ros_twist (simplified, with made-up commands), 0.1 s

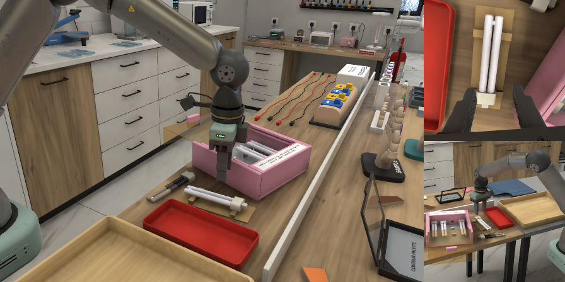R 379 -396 914, 1 0 -100, 96 28 1, 43. Camera -198 -680 1283, 79 44 -42, 50 -87 3

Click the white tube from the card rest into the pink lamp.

twist: {linear: {x: -0.021, y: -0.057, z: 0.009}, angular: {x: -0.01, y: 0.04, z: -0.52}}
gripper: {position: 0.043}
